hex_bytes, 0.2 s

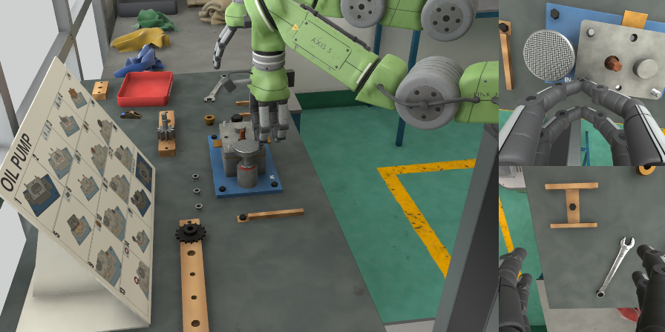R -18 495 1274, 0 100 0, -99 0 -13, 126, tips 18 -74 147, 18 74 146, -18 74 147, -18 -75 147. L 30 514 909, 0 100 0, -25 0 97, 0, tips 19 6 146, 18 -8 146, -18 -5 146, -18 5 146. Base. Camera 606, -1 54 84, 100 2 0

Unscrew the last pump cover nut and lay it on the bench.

800800800800800800000800800800800800800800800800800800800800800800800800800FFF800800800800800800800800800800800800800800800
